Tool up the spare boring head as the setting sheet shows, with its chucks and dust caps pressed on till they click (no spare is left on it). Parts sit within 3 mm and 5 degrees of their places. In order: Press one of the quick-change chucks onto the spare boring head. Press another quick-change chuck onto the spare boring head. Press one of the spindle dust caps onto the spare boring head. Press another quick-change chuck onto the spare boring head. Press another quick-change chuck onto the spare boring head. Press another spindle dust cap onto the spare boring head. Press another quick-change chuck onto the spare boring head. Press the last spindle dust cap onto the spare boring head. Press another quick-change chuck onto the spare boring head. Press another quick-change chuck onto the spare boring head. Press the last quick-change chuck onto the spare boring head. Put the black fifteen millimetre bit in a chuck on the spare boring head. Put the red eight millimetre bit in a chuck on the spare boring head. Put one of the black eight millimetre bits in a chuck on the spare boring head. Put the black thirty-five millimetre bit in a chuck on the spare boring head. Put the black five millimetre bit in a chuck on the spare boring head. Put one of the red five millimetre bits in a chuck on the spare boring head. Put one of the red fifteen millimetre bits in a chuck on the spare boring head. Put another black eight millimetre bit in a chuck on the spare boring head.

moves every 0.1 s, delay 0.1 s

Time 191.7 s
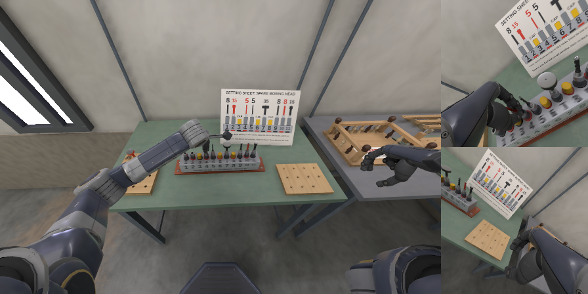C546 R610589308500600500500500600036t515521625i524572626m507572625r490540566l479540559e619588224 L483620363500600506504506400000t515463624i524450626m507446626r490458558l478459552e416595300 E500546

hold
hold
hold
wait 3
L499500498t500497499m499503498
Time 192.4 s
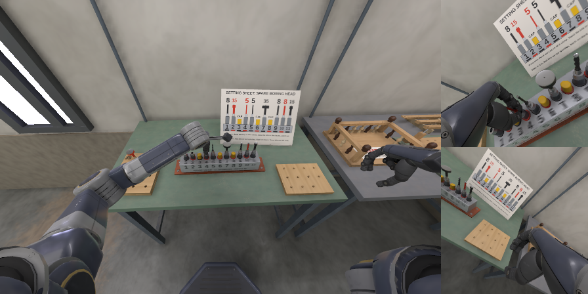C546 R610589308500600500500500600036t515521625i524572626m507572625r490540566l479540559e619587224 L483622363500600506504506400000t515463624i524450626m507446626r490458558l478459552e415595300 E500546

Lt500501500i500501500m500501500
Lt500502500i500498500m500499500
L499499499t500503500i500497500m500497500
Lt500504500i500495500m500496499
L499498499t500508500i500487499m500491499r500500502l500500502
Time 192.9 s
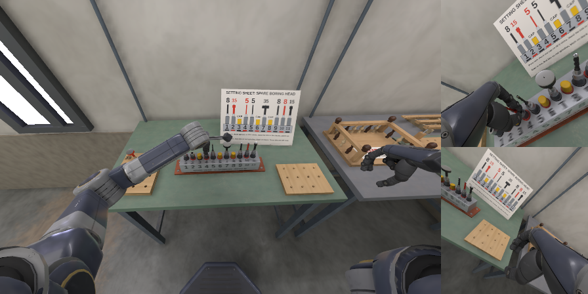C546 R610589308500600500500500600036t515521625i524572626m507572625r490540566l479540559e619588224 L483622363500600506504506400004t515465624i524450626m507443626r490458558l478459552e415595300 E500546

Lt500513500i501477499m500485499r500500503l500501504
L499497499t500509500i500479498m500489500r500501504
L499497499t500504500i500490499m500495500r500500504l501502505
L499496499i500499500r500500502l501501503
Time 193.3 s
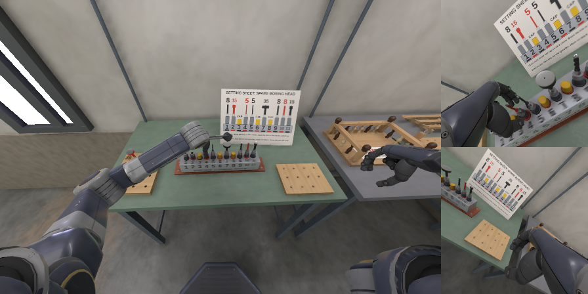C546 R610588308500600500500500600036t515521625i524572626m507572625r490540566l479540559e619588224 L483621363500600506504506400033t515477624i524428625m507429625r490459561l478460556e415595300 E500546

L498492499i500503501r500500502l501501503
L497486499r500500502
L494477498i500501500l500500501
L490470498r500501501
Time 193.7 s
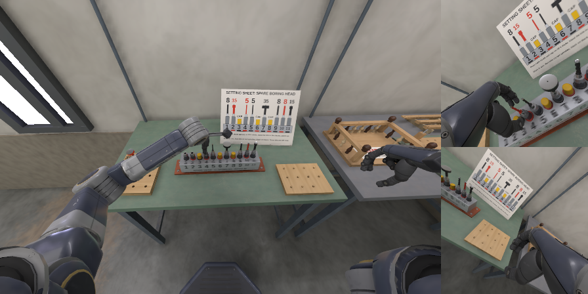C546 R610589308500600500500500600036t515521625i524572626m507572625r490540566l479540559e619587224 L482616363500600506504506400032t515477624i524430626m507429625r490458564l479461559e415593301 E500546

L477470498e486486499
L465477497r500501501e477490491
L456490497499500500500e472500482
L451502497e471508475
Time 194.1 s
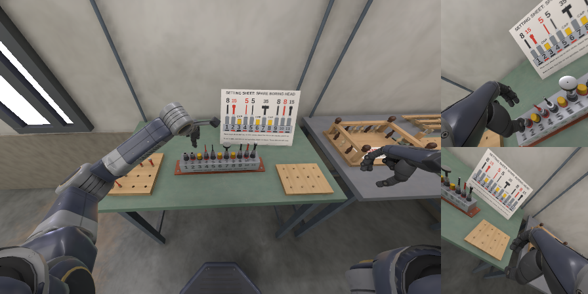C546 R609589308500600500500500600036t515521625i524572626m507572625r490540566l479540559e619588224 L471606362500600506504506400032t515477624i524430625m507429625r490460565l479461560e409588300 E500546

L450507497499500500500e473510472
L451508497498500500500e475509471
L452507497e478508471
L451507497499500500500e481508471
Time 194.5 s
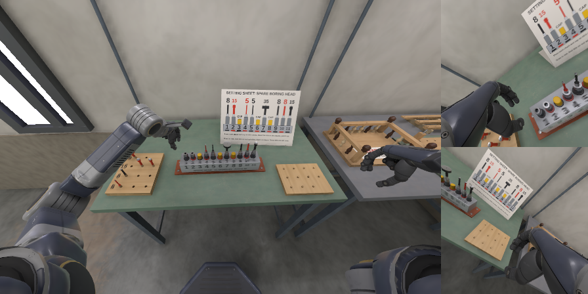C546 R610589308500600500500500600036t515521625i524572626m507572625r490540566l479540559e619588224 L449609361500600504504504400032t515477624i524430625m507429625r490460566l479461560e397592288 E500546

L451508496499500500500e483507472
L451508496499500500500e486506473
L451508497499500500500e488505475
L451508497499500500500e490503477
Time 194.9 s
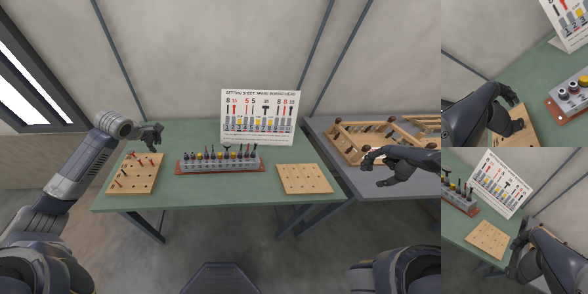C546 R610589308500600500500500600036t515521625i524572626m507572625r490540566l479540559e619588224 L427612360500600502504502400032t515477624i524430625m507429625r490460566l479461560e389595275 E500546

L452510497499500500500e492503479
L455512497499500500500
L465518497
L477524498
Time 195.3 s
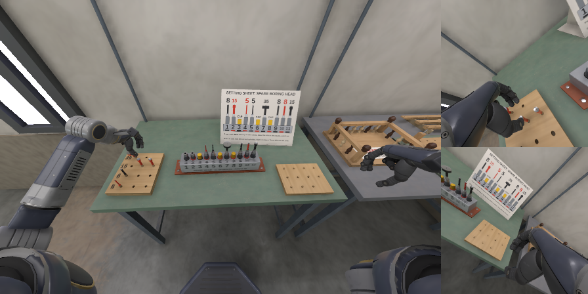C546 R610589308500600500500500600036t515521625i524572626m507572625r490540566l479540559e619588224 L407617359500600500504500400032t515477624i524430625m507429625r490460566l479461560e386597266 E500546

L488523498
L495516498
L499508499
hold
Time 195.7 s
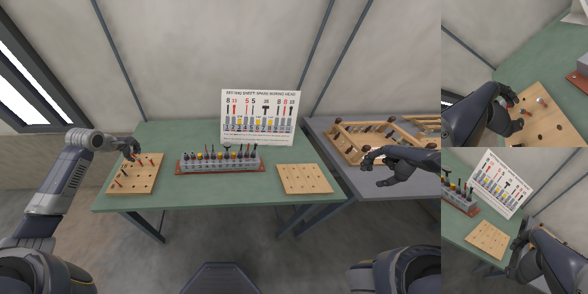C546 R610589308500600500500500600036t515521625i524572626m507572625r490540566l479540559e619588224 L402626359500600500504500400032t515477624i524430625m507429625r490460566l479461560e387602261 E500546

hold
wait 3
L501499499
hold
hold
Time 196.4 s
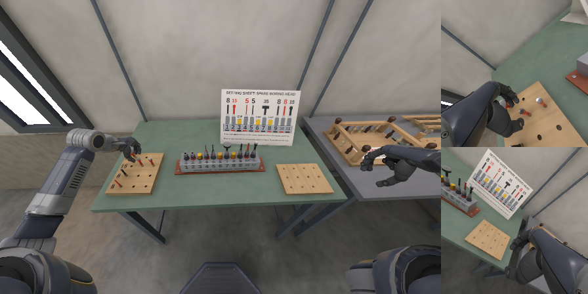C546 R610589308500600500500500600036t515521625i524572626m507572625r490540566l479540559e619588224 L402626359500600500504500400032t515477624i524430625m507429625r490460566l479461560e387602261 E500546

hold
L500512501t500495500i500504500m500505500
L501525501e505508497
L501528500i500504500m500505500
L500525499t500496500i500504500m500505500
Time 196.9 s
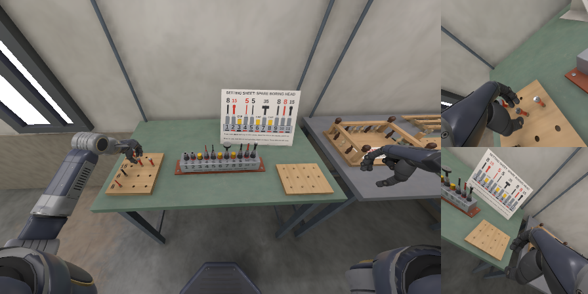C546 R610589308500600500500500600036t515521625i524572626m507572625r490540566l479540559e619588224 L403632360500600500504500400025t515473624i524433625m507433625r490460566l479461560e389604260 E500546

L499520499t500496500i500504500m500505500
L499515499t500496500i500505500m500505500
L500509499t500496500i500505500m500505500
L500505499t500496500i500505500m500505500
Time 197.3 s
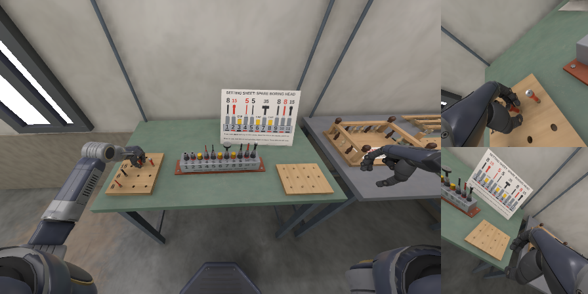C546 R610589308500600500500500600036t515521625i524572626m507572625r490540566l479540559e619588224 L403641360500600500504500400015t515469624i524438625m507439625r490460566l479461560e391608258 E500546

Lt500496500i500505500m500505500
Lt499496500i500505500m500506500
Lt499496500i500505500m500506500
Li500505500m500501499
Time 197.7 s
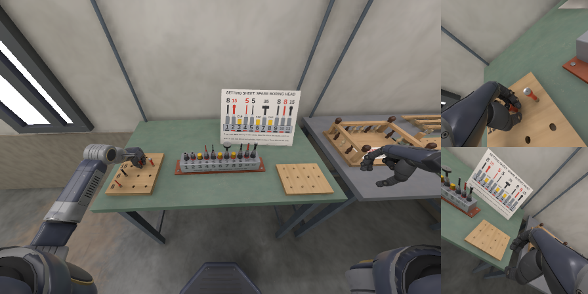C546 R610589308500600500500500600036t515521625i524572626m507572625r490540566l479540559e619588224 L403643360500600500504500400005t515464624i524444625m507445626r490460566l479461560e392609258 E500546

Lt500497499i499501499m499503498
L500500499t501493497i499502498m499505497r500500498l500500498
Lt501495498i499501499m499504498r500500497
Lm500503499l501500497
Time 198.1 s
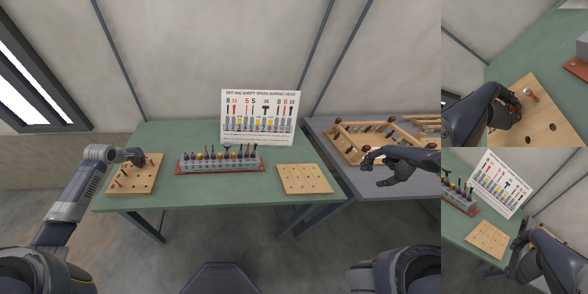C546 R610589308500600500500500600036t515521625i524572626m507572625r490540566l479540559e619588224 L403643360500600500504500400002t515463624i524445625m506446626r490460565l479461559e392609258 E500546

L500498499i499503499r500500497
L500491499t499496499l500499498
L500483499
L500473499r499499498l500499498
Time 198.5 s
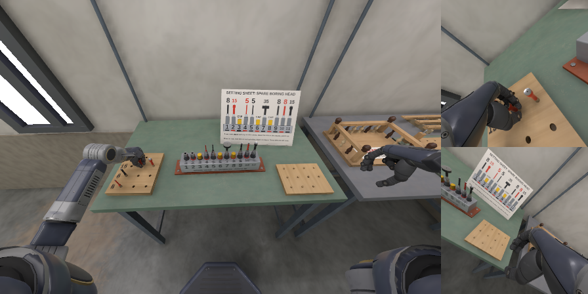C546 R610589308500600500500500600036t515521625i524572626m507572625r490540566l479540559e619588224 L403642360500600500504500400001t516462624i524445625m506447626r490460562l479461556e392608258 E500546

L500463499e488482509
L501455499e486477511
L504451499e489477513
L515454499501500500500t499496499e493480515
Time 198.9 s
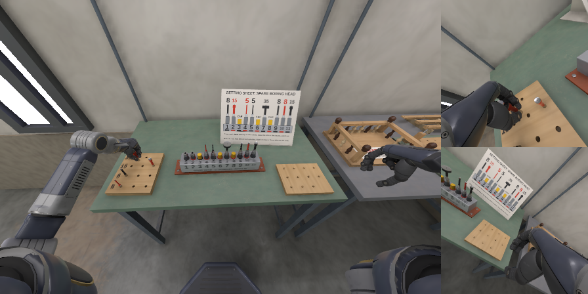C546 R610588308500600500500500600036t515521625i524572626m507572625r490540566l479540559e619588224 L403626360500600501504501400001t516463624i524446625m506447626r490459560l479460554e387601261 E500546

L527462499i500502500e496483517
L540476499501500500500e502490519
L548488500e507496520
L550496500501500500500e510499522
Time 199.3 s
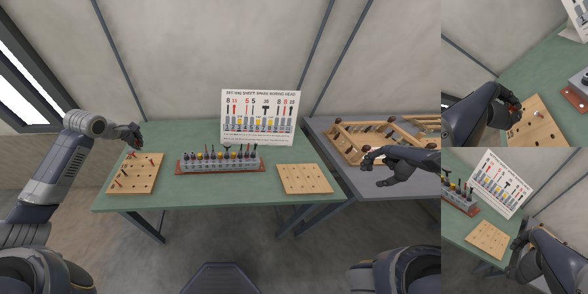C546 R610589308500600500500500600036t515521625i524572626m507572625r490540566l479540559e619588224 L415610360500600502504502400001t515463624i524445626m506447626r490459560l479460554e386595269 E500546

L551499500502500500500t499494499i499503499m500503499e512500523
L551500499e514499524
L551499499501500500500t499495498e517498526
L551500499t499494497m500504498e520497528
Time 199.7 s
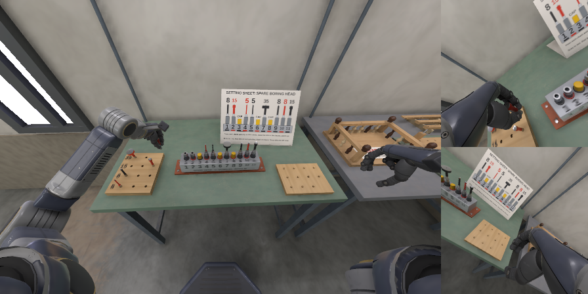C546 R610589308500600500500500600036t515521625i524572626m507572625r490540566l479540559e619588224 L437609360500600504504504400001t515462625i524446626m506446626r490459560l479460554e391594279 E500546

L550500499501500500500t499496498e522497528
L544501500e520497524
L535502500m500503499
L523503499t499495499
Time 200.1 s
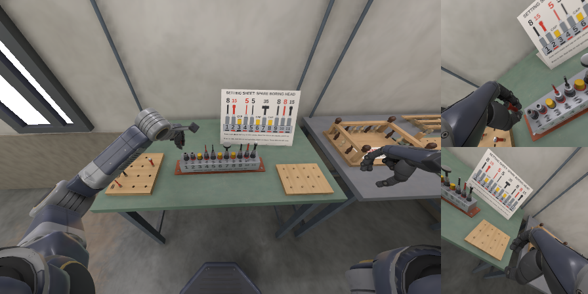C546 R610589308500600500500500600036t515521625i524572626m507572625r490540566l479540559e619588224 L459610360499600506504506400001t515463624i524446626m507447626r490459560l479460554e400592291 E500546

L512504499
L504503499501500499500
hold
hold
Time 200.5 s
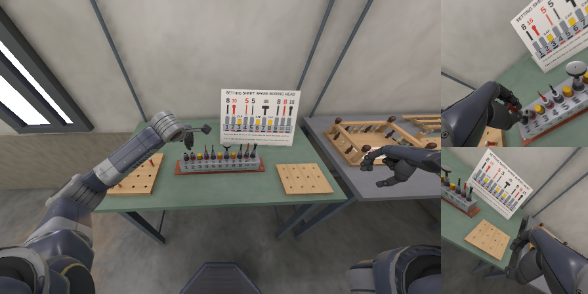C546 R610589308500600500500500600036t515521625i524572626m507572625r490540566l479540559e619588224 L466611360500600506504506400001t515463624i524446626m507447626r490459560l479460554e404593294 E500546

hold
hold
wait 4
L500508503
L501515506
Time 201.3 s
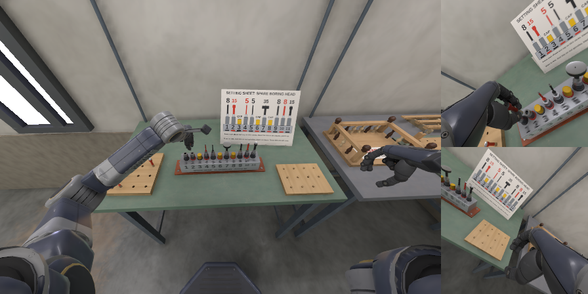C546 R610589308500600500500500600036t515521625i524572626m507572625r490540566l479540559e619588224 L466611360500600506504506400001t515463624i524446626m507447626r490459560l479460554e404593294 E500546

L501515504
L499510501
L499507499
L499505498
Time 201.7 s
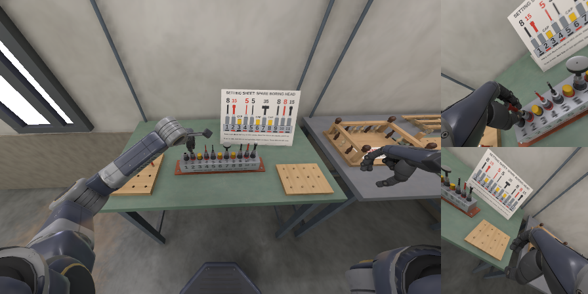C546 R610589308500600500500500600036t515521625i524572626m507572625r490540566l479540559e619588224 L467617362500600506504506400001t515463624i524446626m507447626r490459560l479460554e405596293 E500546

L499504498
L499503499
hold
hold
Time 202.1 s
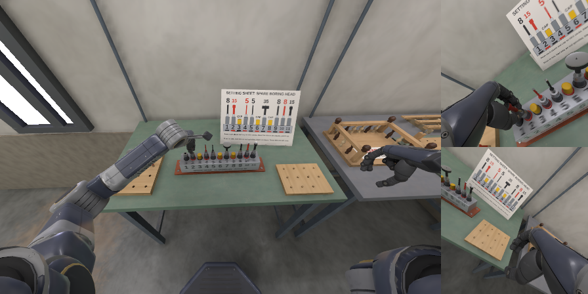C546 R610589308500600500500500600036t515521625i524572626m507572625r490540566l479540559e619588224 L467620362500600506504506400001t515463624i524446626m507447626r490459560l479460554e405597292 E500546

hold
L500504499
L500508499e499501499
L499505499
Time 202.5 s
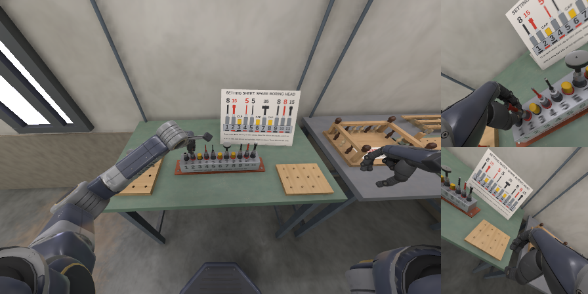C546 R610589308500600500500500600036t515521625i524572626m507572625r490540566l479540559e619588224 L467621362500600506504506400001t515463624i524446626m507447626r490459560l479460554e405598292 E500546

hold
hold
L499500499t500497499i500501499m500502499
L499501499t499500500i500501500m500501500
L499500499t500502500i500498500m500498500
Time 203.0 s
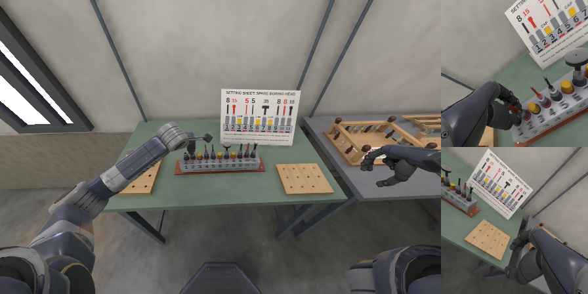C546 R610589308500600500500500600036t515521625i524572626m507572625r490540566l479540559e619588224 L467622362500600506504506400001t515463624i524446625m507447626r490459560l479460554e405598291 E500546

Lt500503500i500497500m500497500
L499498499t500504500i500496500m500495500
Lt500507500i500492500m500489500r500500502l500500501
L499498499t500512500i500487500m500485499r500501503l500500502
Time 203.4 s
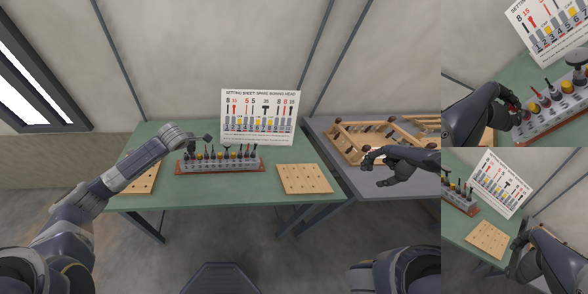C546 R610589308500600500500500600036t515521625i524572626m507572625r490540566l479540559e619588224 L467622362500600506504506400008t515466625i524443626m507444626r490459560l479460554e405598291 E500546

L499498498t500509500r500502503
L500497499m499494500r500501503l500500502
L499496499m499499500
L498492499r500500502l500500502
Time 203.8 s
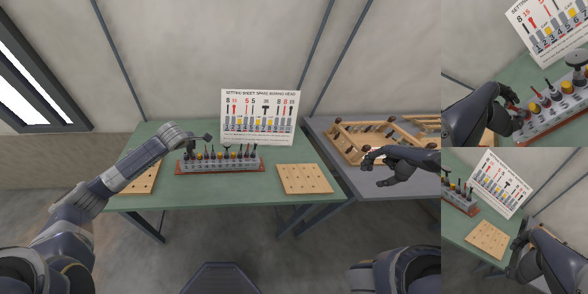C546 R610589308500600500500500600036t515521625i524572626m507572625r490540566l479540559e619588224 L467621362500600506504506400031t515476625i524430626m507429625r490461563l478460556e405597292 E500546

L497486499r500500502
L495477498
L491470498r500499501l501501501
L479471495e488485499
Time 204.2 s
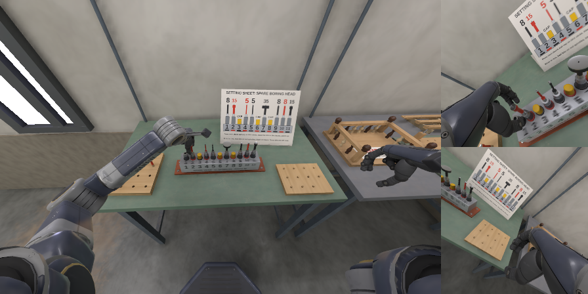C546 R610589308500600500500500600036t515521625i524572626m507572625r490540566l479540559e619588224 L465615362500600506504506400032t515477625i524430626m506429625r490461566l478460558e404595293 E500546

L466477492e481489489
L457489490499499500500e477499478
L453502489498497500500e478507472
L452507488499497500500e480510468
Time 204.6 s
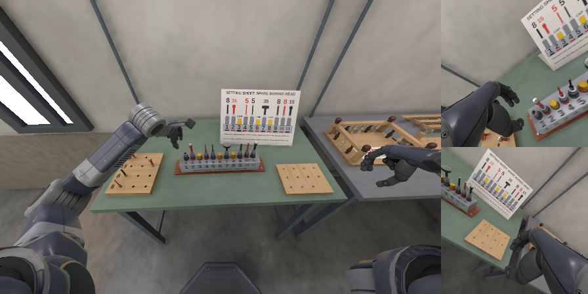C546 R610589308500600500500500600036t515521625i524572626m507572625r490540566l479540559e619588224 L452606359500600506505506400032t515477625i524430626m506429625r490460566l479461559e396591288 E500546

L452508488499497500500e483510467
L453508489498497500500e486509468
L453508489498497500500e488508469
L453508488499497500500e489507469
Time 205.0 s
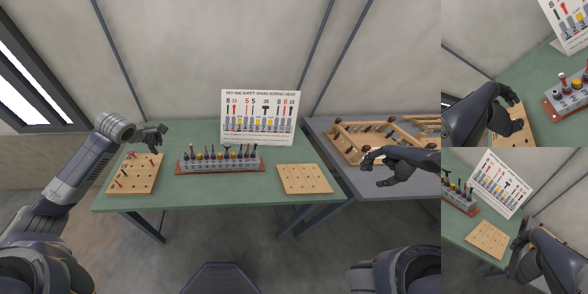C546 R610589308500600500500500600036t515521625i524572626m507572625r490540566l479540559e619588224 L431609355500600504509504401032t515477625i524430626m506429625r490460566l479461559e389596274 E500546

L453508488499497500500
L452508488499497500500
L453508489499497500500
L453509489499496500500e496502477
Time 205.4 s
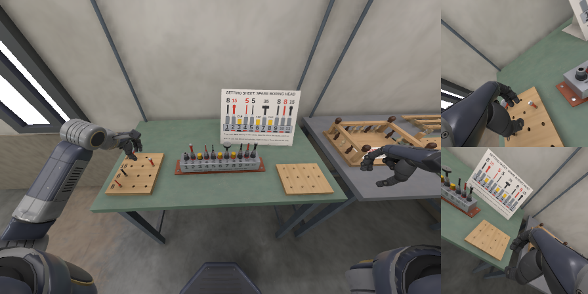C546 R610589308500600500500500600036t515521625i524572626m507572625r490540566l479540559e619588224 L410613350500600502514502401032t515477625i524430626m506429625r490460566l479461559e385599260 E500546

L456512489499497500500e497502479
L466519491e502507482
L478524494500499500500
L489522497
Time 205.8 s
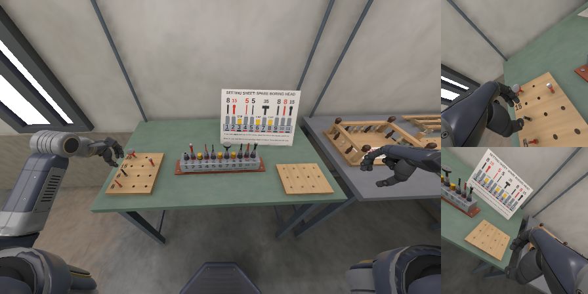C546 R610589308500600500500500600036t515521625i524572626m507572625r490540566l479540559e619588224 L392619346500600500518500402032t515477625i524430626m506429625r490460566l479461559e385602250 E500546

L496516498
L499508499
hold
hold
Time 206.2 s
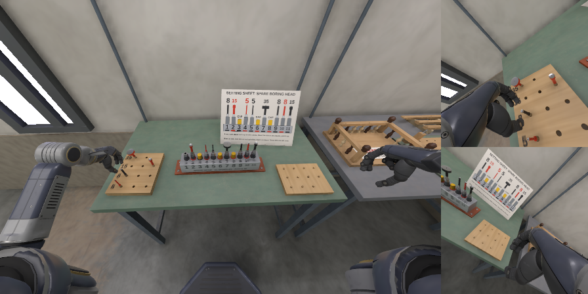C546 R610589308500600500500500600036t515521625i524572626m507572625r490540566l479540559e619588224 L388627345500600500519500402032t515477625i524430626m506429625r490460566l479461559e387605247 E500546

hold
hold
hold
L501499499
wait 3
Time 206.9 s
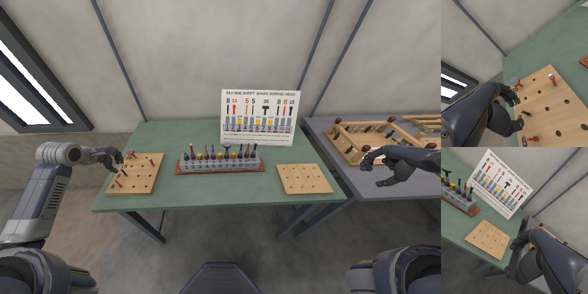C546 R610589308500600500500500600036t515521625i524572626m507572625r490540566l479540559e619588224 L389627345500600500518500402032t515477625i524430626m506429625r490460566l479461559e387605248 E500546

L501512500t500494500i499506500m500505500
L502525501
L501528500t500494500i500506500m500505500
L500525499t500495500i500506500m500505500e507509495
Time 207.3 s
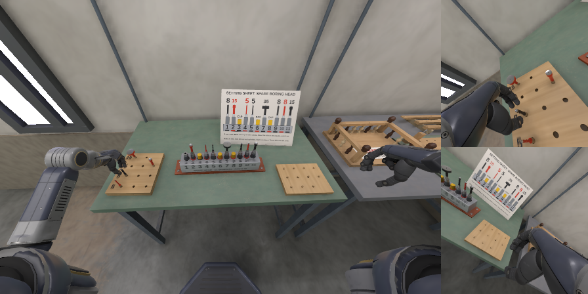C546 R610589308500600500500500600036t515521625i524572626m507572625r490540566l479540559e619588224 L390634346500600500518500402022t515472625i523435626m506434625r490460566l479461559e389608247 E500546

L500520499t500495500i500506500m500505500e504506496
L499515499t500495500i500506500m500505500
L500510499t500495500i500506500m500505500
L500505499t500495500i500506500m500505500
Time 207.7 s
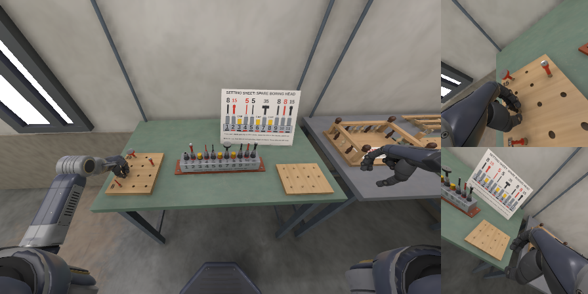C546 R610588308500600500500500600036t515521625i524572626m507572625r490540566l479540559e619587224 L389642346500600500518500402010t515466625i524442626m506440625r490460566l479461559e392611245 E500546

Lt500495500i500507500m500505500
Lt500495500m500505500
Lt500497499i499503499m500501499
Lt501493497i499503498m500503498r500500498l500500499
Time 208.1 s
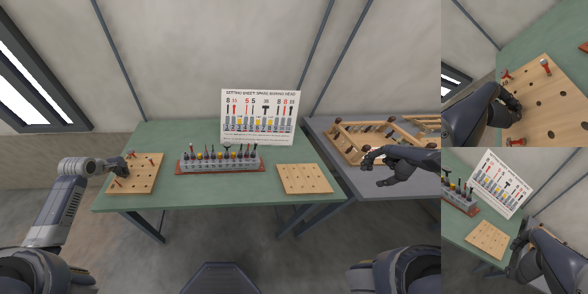C546 R610588308500600500500500600036t515521625i524572626m507572625r490540566l479540559e619587224 L389643346500600500518500402001t515463625i524448626m506444626r490460566l479461559e392612245 E500546

Lt501492496r500500497l500500497
Lt501491498m500505498r500500497
Lt501493498i501498500r500500497l501500498
Lr500500497l501499498
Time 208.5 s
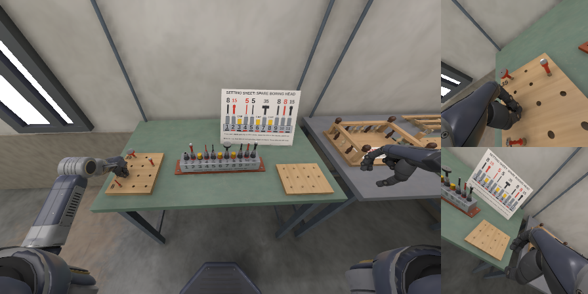C546 R610588308500600500500500600036t515521625i524572626m507572625r490540566l479540559e619587224 L389643346500600500519500402000t515461624i523453625m506444626r490460563l478460556e392612244 E500546

Lt501495499m500504499r500500498
Lt500498500i500499501m500501500r500500501l499500500
L499500499t500501500m500499500l500501501
Lt500502500i500498501m500498500
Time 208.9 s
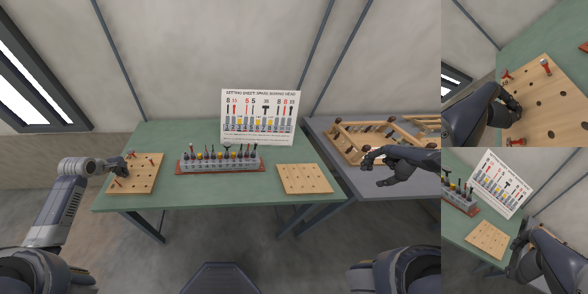C546 R610588308500600500500500600036t515521625i524572626m507572625r490540566l479540559e619587224 L389643346500600500518500402000t515461625i523452625m506443626r490460562l478460555e392612245 E500546

Lt500504499i500497500m500497499l500500501
Lt500505500i501495501m500496499
Lt500507500i500489499m500492499r500500502l500500502
Lt500505500i501481500m500495500
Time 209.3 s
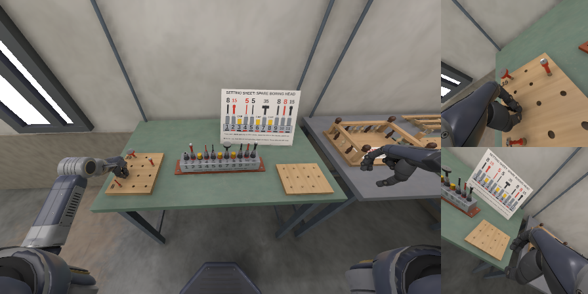C546 R610588308500600500500500600036t515521625i524572626m507572625r490540566l479540559e619587224 L389643346500600500518500402006t515466624i523451625m506439625r490460563l478460556e392612244 E500546

Li500481498m500499500r500500502
Li500489499m500502500r500500502l501500501
L500499499i500500501l501500501
Li500505501
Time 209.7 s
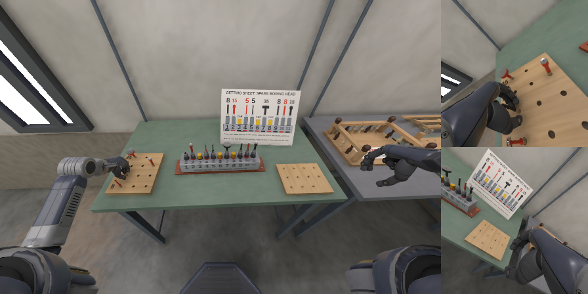C546 R610588308500600500500500600036t515521625i524572626m507572625r490540566l479540559e619587224 L389643346500600500519500402021t515470624i523431624m506436625r490460566l479461558e392612244 E500546

Ll500500501
hold
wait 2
Lt500496500i500504500m500505500
hold
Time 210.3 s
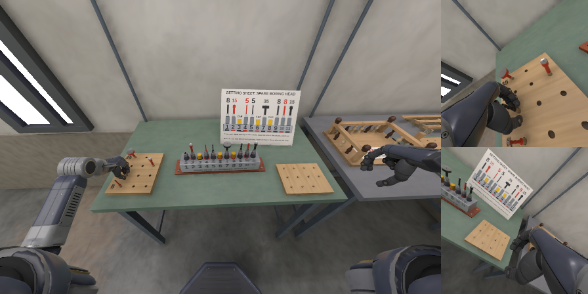C546 R610588308500600500500500600036t515521625i524572626m507572625r490540566l479540559e619587224 L389643346500600500519500402018t515470624i523437625m506437625r490460566l479461559e392612244 E500546

Lt500496500i500504500m500505500
Lt500496500i500504500m500505500
Lt500496500i500504500m500505500
Lt500496500i500505500m500505500
